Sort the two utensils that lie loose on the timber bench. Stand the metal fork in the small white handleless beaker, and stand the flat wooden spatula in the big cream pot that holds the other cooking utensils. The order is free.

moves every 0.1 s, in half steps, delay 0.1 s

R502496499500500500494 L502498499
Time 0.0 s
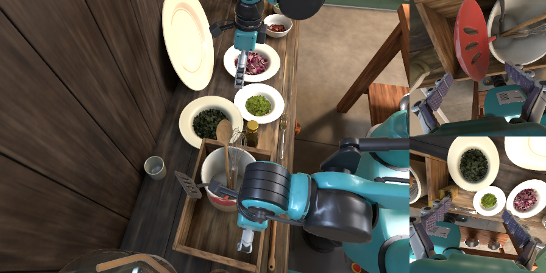C561 R524632378500600500522500598116e623549342 L521650276500600500522500598116e615546250

R506500498498504501500 L508492498
R511506495496508499477 L515486496
R524518491491520496500 L531472493
R540530489486532494470 L547458489
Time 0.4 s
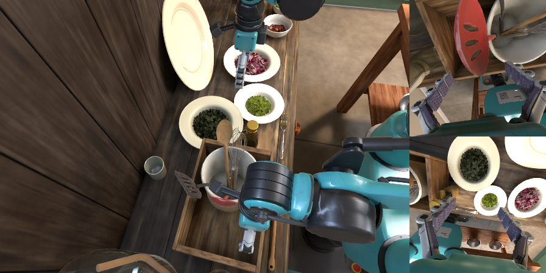C561 R525633378500600498524501597093e623549342 L522648275500600500522500598116e616546250

R554542485481544493500 L559448488
R564550482476552490466 L565446486
R567556479474558491500 L557454488
R567558479474562489472 L541466491
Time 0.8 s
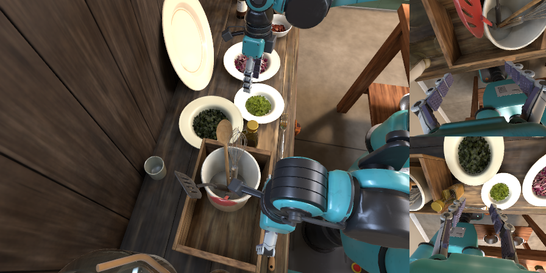C561 R534641375503599487549510587050e625548343 L531640273500600500522500598116e627545247

R567560479472562489500 L525478493
R567560479472562489489
R569560479471560487500
R571558478471560487500
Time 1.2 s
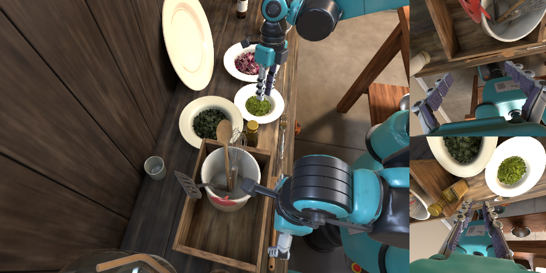C561 R545652372501595470577519561026e627548344 L535637272500600500522500598116e634545245

R569558479472560489500
R569558479474562489500
R569558481474562489500
R567558481473560487500
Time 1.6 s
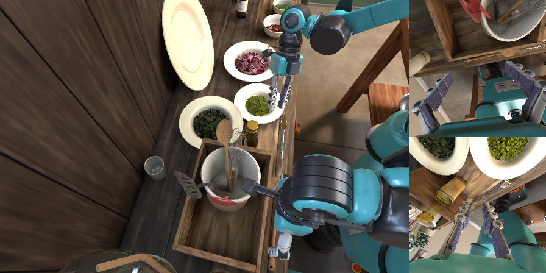C561 R557662368493589456595520525026e629548346 L536637272500600500522500598116e634545245

R564556482474556489500
R559550481476552490500
R548540485481542491500
R536528488486532494500
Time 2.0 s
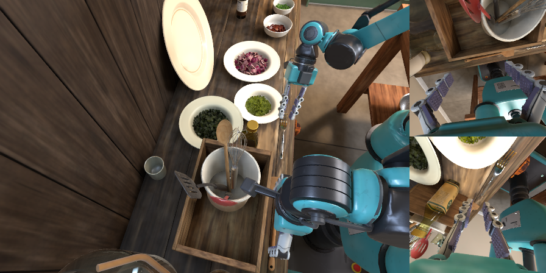C561 R567672365481583447598516490026e628549351 L535637272500600500522500598116e634545245

R523516494493518496500
R512506497497508497500
hold
hold
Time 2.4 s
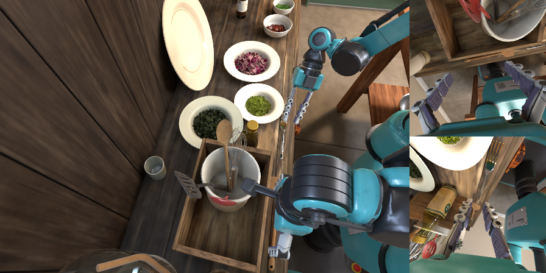C561 R571676364477580445597512478026e626550355 L536637272500600500522500598116e634545245

R501496498500500500500
hold
hold
R502498499 L503494497
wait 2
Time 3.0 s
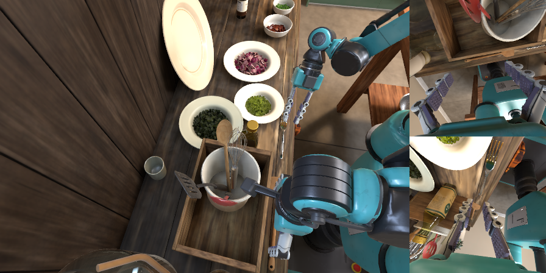C561 R571675364478580445597512478026e626550355 L536637272500600500522500598116e634545245

hold
hold
R501502498 L502502499
R501514498e498518501 L502516499e498518501
R502532499e498536501 L502534499e498536501
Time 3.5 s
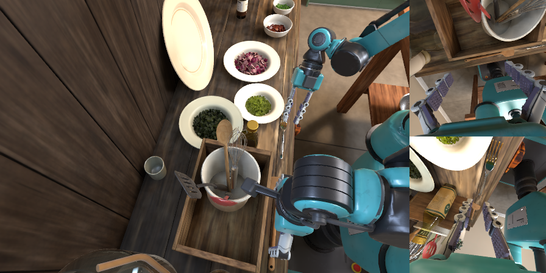C561 R571676364478580445597512478026e626550355 L536637272500600500522500598116e634545245

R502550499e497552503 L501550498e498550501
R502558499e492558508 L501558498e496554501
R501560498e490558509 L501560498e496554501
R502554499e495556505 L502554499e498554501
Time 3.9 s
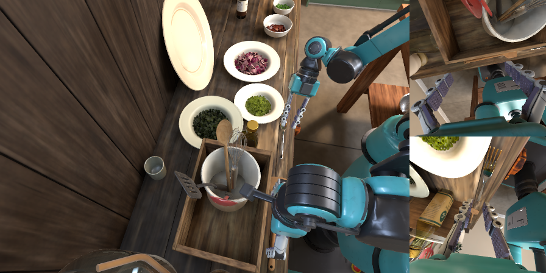C561 R571685364478580445597512478026e625557356 L536646272500600500522500598116e634552245

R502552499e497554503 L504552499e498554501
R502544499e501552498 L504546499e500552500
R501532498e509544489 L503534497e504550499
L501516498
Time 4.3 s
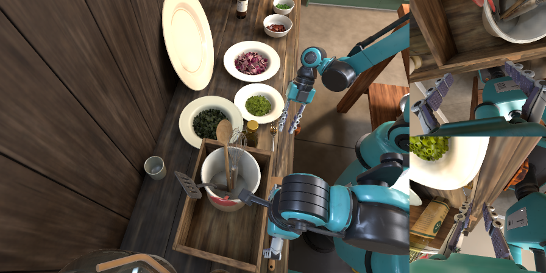C561 R571694364478580445597512478026e625567357 L536655272500600500522500598116e634561245

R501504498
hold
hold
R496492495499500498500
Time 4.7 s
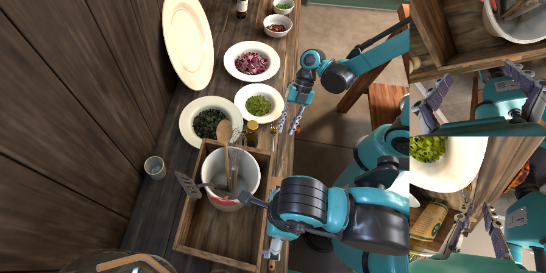C561 R571695364478580445597512478026e627570355 L536656272500600500522500598116e635565245

R488482487499500496500
R473478478498498492500
R459482472499498488500
R451496472498498486500
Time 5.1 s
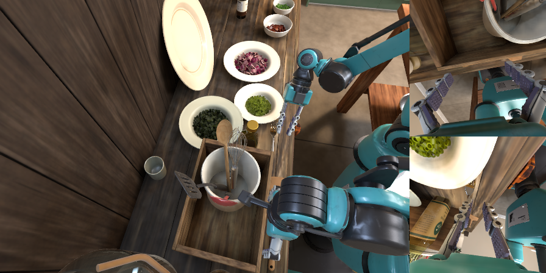C561 R568693362480581444597509479026e627570353 L536657272500600500522500598116e634565245

R452508476496498487500
R464516483497498490500
R478516488498500494500
R490510494499500496500
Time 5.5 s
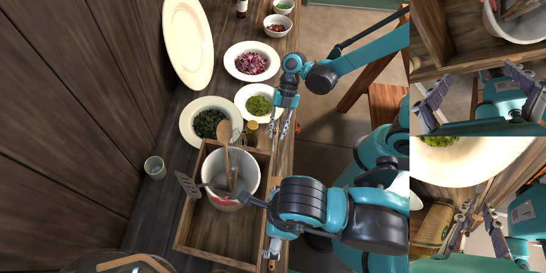C561 R560695358488581443598501480026e621571354 L536657272500600500522500598116e635565245

R497502497
hold
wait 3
R504494499
hold
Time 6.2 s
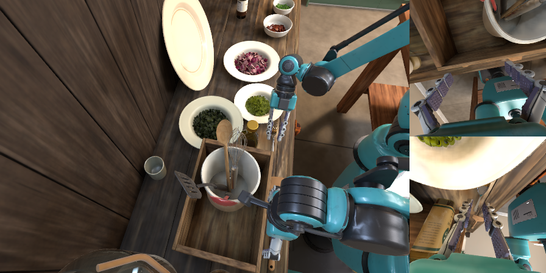C561 R559696358489581442598499480026e618572355 L536657272500600500522500598116e635565245

hold
hold
hold
R501500498
R501504496
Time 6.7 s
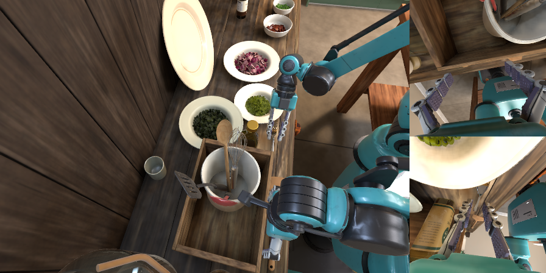C561 R559695358489581443598500480026e619572355 L536657272500600500522500598116e635565245

R503508495
R503510495
R505510495500498500500
R503510497
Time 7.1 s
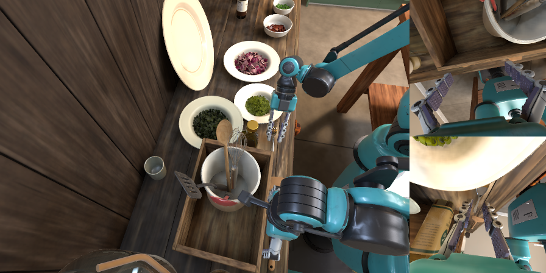C561 R560697357489581442598500480026e618573355 L536657272500600500522500598116e635565245

R501510498
R502510499
R502510499
R502510499
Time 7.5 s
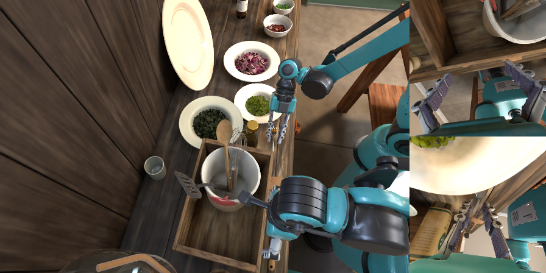C561 R560699357489581442598499481026e616574357 L536657272500600500522500598116e635565245

R502510499
R501510498
R502498499
hold
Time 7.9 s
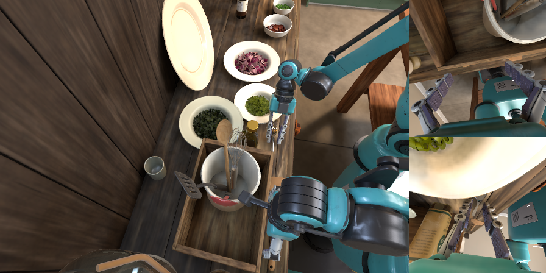C561 R560701357489581442598500481026e615575358 L536657272500600500522500598116e635565245

hold
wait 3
R501496498
R501496498500500500474
hold
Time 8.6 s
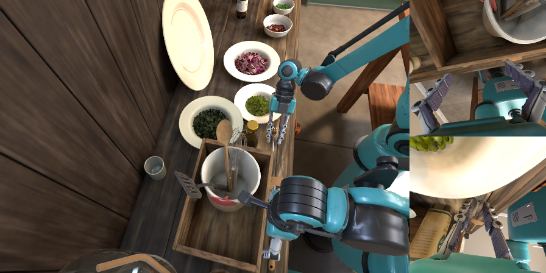C561 R560701357489581442598500481026e615575358 L536657272500600500522500598116e635565245

hold
R502496499
hold
R507496494
R511494487
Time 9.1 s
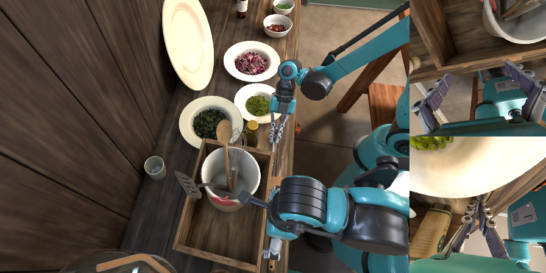C561 R560700357489581442598500481006e615574357 L536657272500600500522500598116e635565245

R518492476
R525488470
R528474467
R524456468
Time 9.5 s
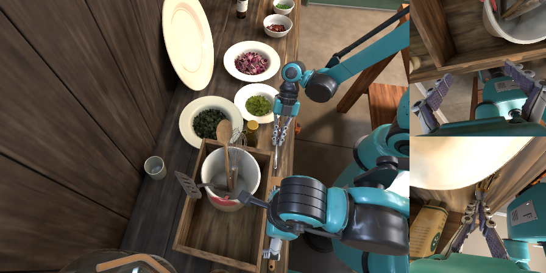C561 R563699353489581442598500481006e617573356 L536657272500600500522500598116e635565245

R518432474
R509418481
R505422488
R502440493
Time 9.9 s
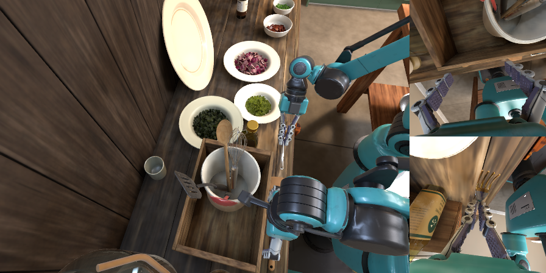C561 R565689349489581443598499481006e627568347 L536657272500600500522500598116e634565245

R501464498
hold
R502492499
hold
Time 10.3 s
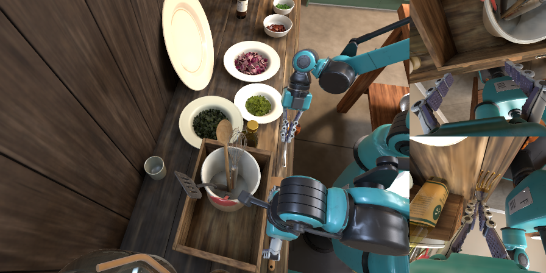C561 R565683349489581442598500481006e634566342 L536657272500600500522500598116e634565245

hold
hold
R497494511504496505500
R489488526505490511500
R477480550509482518500
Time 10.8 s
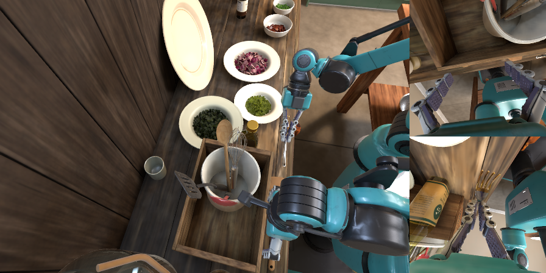C561 R565682350489581443598501482006e634566342 L536657272500600500522500598116e634565245

R464470572513474525500
R450462589518464534500
R440456596522458542500
R434454589523456545500
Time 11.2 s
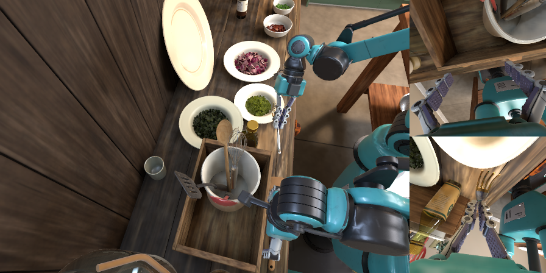C561 R558678362485583447598518499006e634567344 L536657272500600500522500598116e634565245

R427452579524454547500
R422452561524454547500
R418452548524454547500
R414452533524454547500
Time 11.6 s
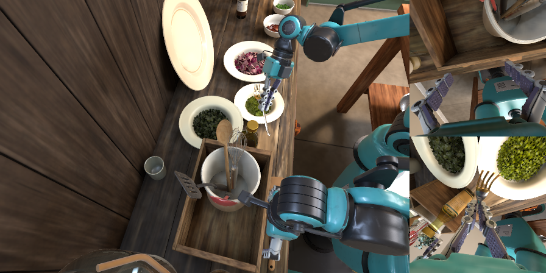C561 R545670375476585453587541529006e631567346 L536657272500600500522500598116e635565245

R410454521524454547500
R406456506524454547500
R405456493524454547500
R401458482524454547500
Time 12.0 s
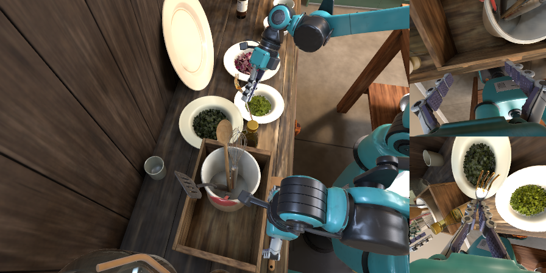C561 R530663379466583456562555556006e628568348 L536657272500600500522500598116e635565245

R399460472524454547500
R398464462524454547500
R395466453522454548500
R395470442522452548500
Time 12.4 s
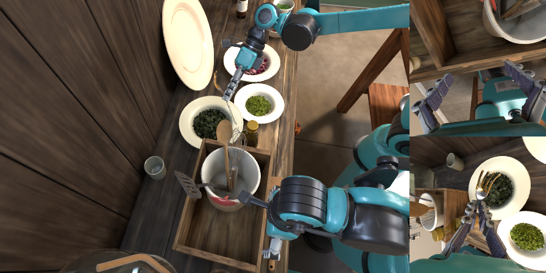C561 R513657375456579456528558577006e624569349 L536657272500600500522500598116e635565245

R393472437522452548500
R393476428522454548500
R393480422522454548500
R393484414522454548500
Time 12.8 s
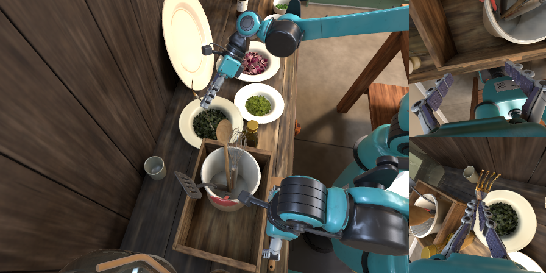C561 R494653365449572453490550586006e617572349 L536657272500600500522500598116e635565245

R394488409522452548500
R394492405522454548500
R396496404522454548500
R401502405521456546500
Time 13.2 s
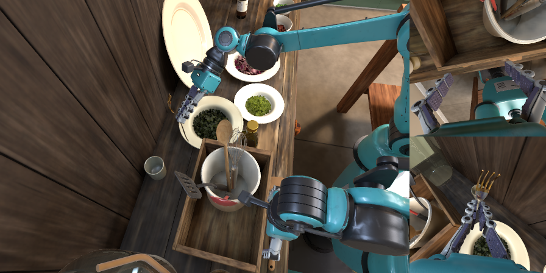C561 R476652350444564446454531584006e607576349 L536657272500600500522500598116e635565244

R409506411520460542500
R424508422516466535500
R440506436512472528500
R460504453508480521500
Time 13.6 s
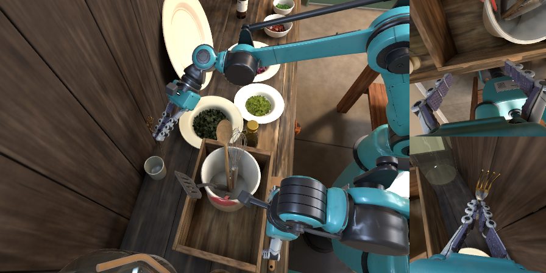C561 R461653336444557440432508573006e595583348 L536657272500600500522500598116e635565244

R472502468506486515500
hold
hold
R501496498
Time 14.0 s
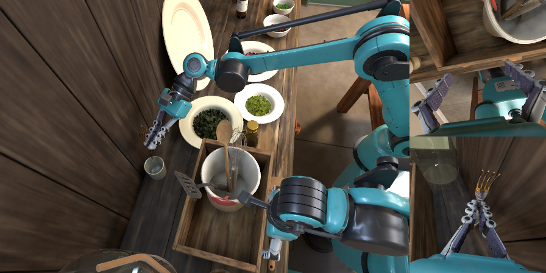C561 R456654331444555438426500567006e590587347 L536657272500600500522500598116e635565244

hold
hold
R502506501
R505518503
R507538504
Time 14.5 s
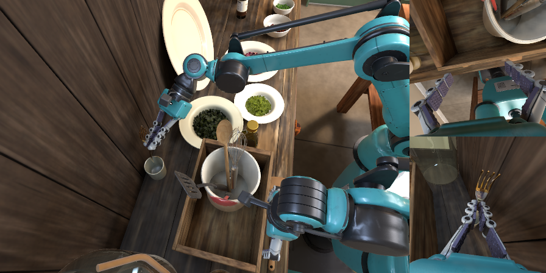C561 R456655331444555438426500567006e590587347 L536657272500600500522500598116e635565244

R508556508
R511570509
R511576509
R510570507
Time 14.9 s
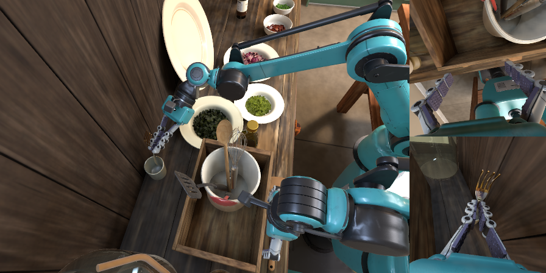C561 R457665332444554438426500567006e587589348 L536657272500600500522500598116e635565244

R508562506
R508546506
R507532504
R505518503
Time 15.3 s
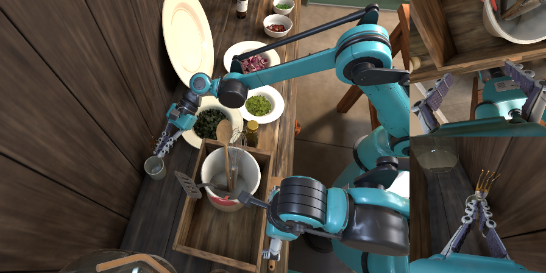C561 R458676333444554438426500567006e584593350 L536657272500600500522500598116e635565244

R502508501
R502502499
hold
hold
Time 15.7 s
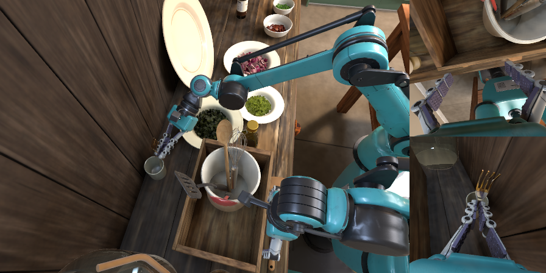C561 R458678334444555438426500567006e583594350 L536657272500600500522500598116e635565244

R502496499
hold
hold
R502496499500500500528
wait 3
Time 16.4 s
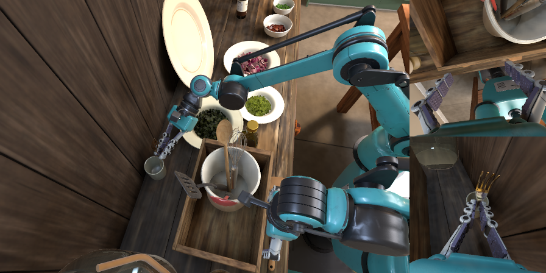C561 R458678334444555438426500567020e583594350 L536657272500600500522500598116e635565244

hold
hold
R505494505 L506496500500502500495
R511488511 L511496503498508499500
R524474525500500500507 L524498506493516498480
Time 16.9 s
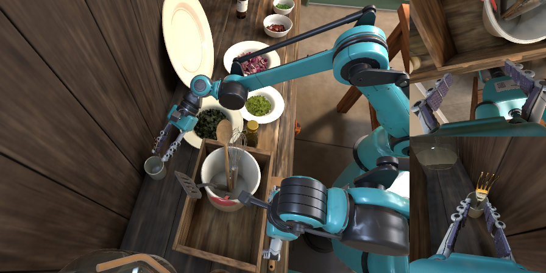C561 R459678334444555438426500567034e583594350 L536657272500600500522500598116e635565244

R538460539 L536498511488526495500
R553444556500500500513 L550502515482538495470
R565432567 L560506521479548491500
R571424576500500500506 L563514524476554490469
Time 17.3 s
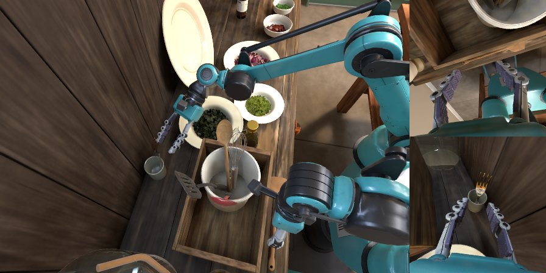C561 R465671341444555438426500567047e588590352 L542657274502600492538507592076e637566243

R574420579 L559520527476556490500
R574418577500500500505 L554528529474556491473
R571420576 L547534528474556491500
R562430564 L542542530474556489484
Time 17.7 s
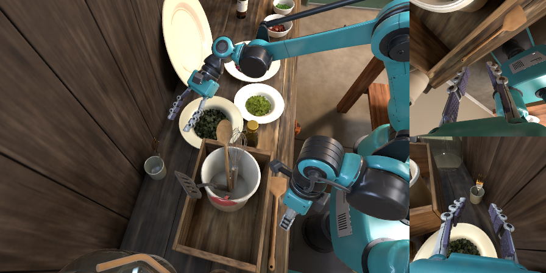C561 R477658355444555438426500567058e599582354 L552661279502597476566516573037e636566241

R547448549 L536548531476556488500
R531466529 L528556534476558488500
R516482514 L520560536476558488500
L513566538476556488500
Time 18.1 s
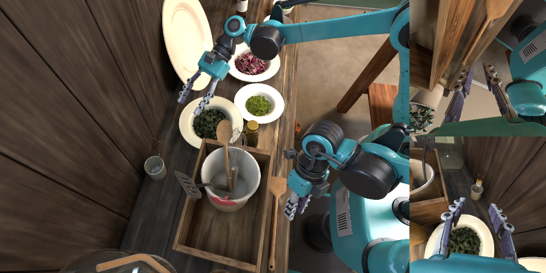C561 R485650363444555438426500567058e607577355 L558670285498592461588520543027e629565245

L507570540476556490500
L499574542476556490500
L493574543476556490500
L490570540478550489500
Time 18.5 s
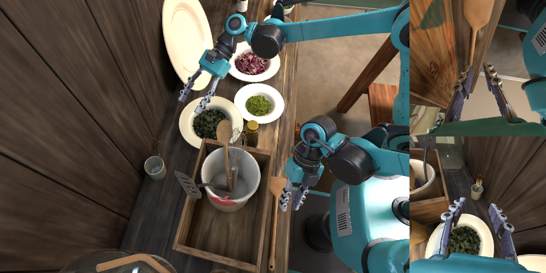C561 R485649363444555438426500567058e607577355 L558683292488586450598519508027e618566258

L487562537481544491500
L487550529486534494500
L491534519491524496500
L494520510495514497500
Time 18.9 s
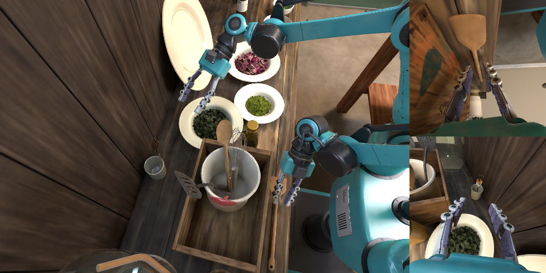C561 R485650363444555438426500567058e607577355 L556694298479581445597513482027e608572275

hold
hold
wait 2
L502500499
L502506499
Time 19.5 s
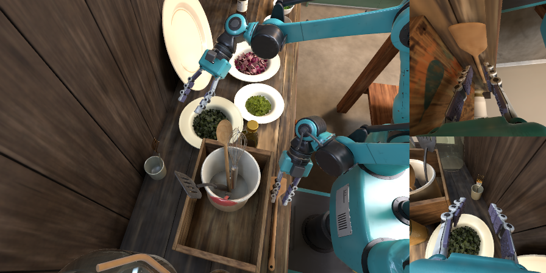C561 R485649363444555438426500567058e607577355 L555696299477580444597512477027e607574278

L504512499
L504518499502502499500
L502518499
L501514498
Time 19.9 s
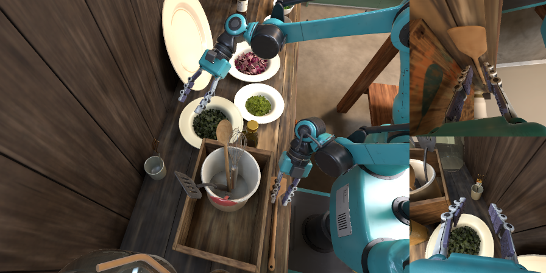C561 R485649363444555438426500567058e607577355 L556698299477580445597512477027e606575280

L501508498500500500500
hold
R501496498
L501498498500500500473
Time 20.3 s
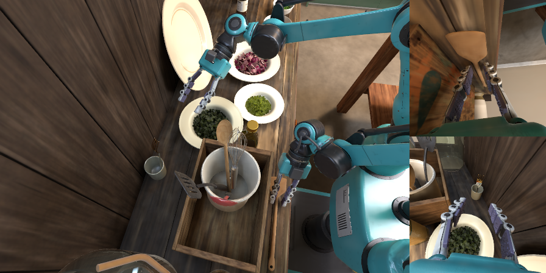C561 R485649363444555438426500567058e607577355 L556700299477580445597512477027e605576282

hold
hold
hold
L501496498
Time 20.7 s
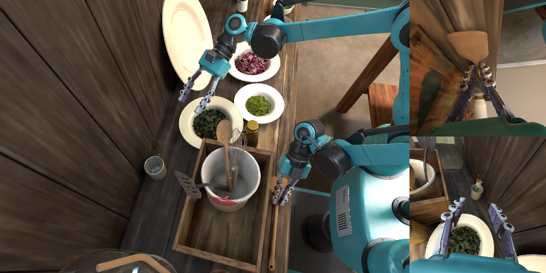C561 R485649363444555438426500567058e607577355 L556700299477580445597512477010e605576282

L502488499
L504476499
L508456500
L511438501
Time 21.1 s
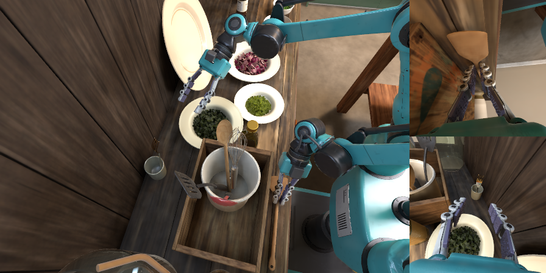C561 R485649363444555438426500567058e607577355 L556698299477580445597512477010e605575281

L513428501
L513426501
L510438499
L506456500
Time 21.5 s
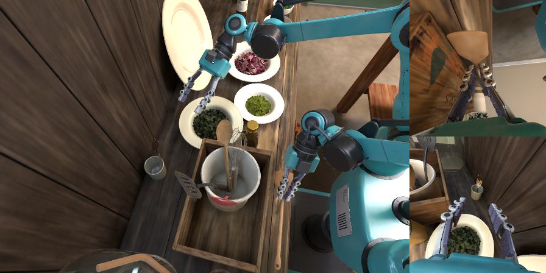C561 R485649363444555438426500567058e607577355 L558687300477580445597512477010e611570272

L504474499
hold
hold
hold
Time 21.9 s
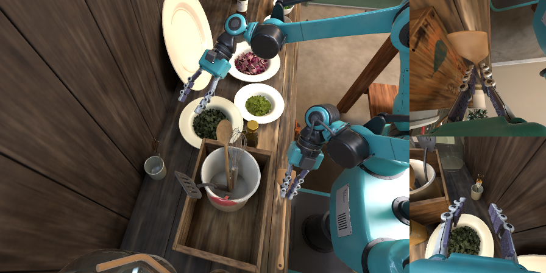C561 R485649363444555438426500567058e607577355 L558682300477580445597512477010e614569268

hold
L501484498504500501500
L501468496511500501500
L502436493523498500500
L501408489534498501500
